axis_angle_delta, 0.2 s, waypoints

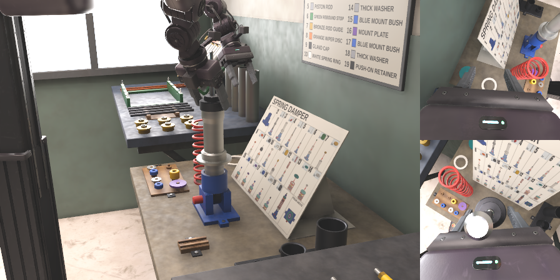R 429 -39 315, 30 35 -89, 77 -64 0, 79. L 545 314 302, 30 -51 -81, -86 -50 0, 66. Base. Camera 424 -1138 575, 0 95 -31, 100 -1 -3

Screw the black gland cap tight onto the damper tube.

right position: 0.1 0.0 0.1; rotation: 0.02 0.00 1.00 24.8
left position: 0.1 0.1 0.0
base: 0.0 0.0 0.0
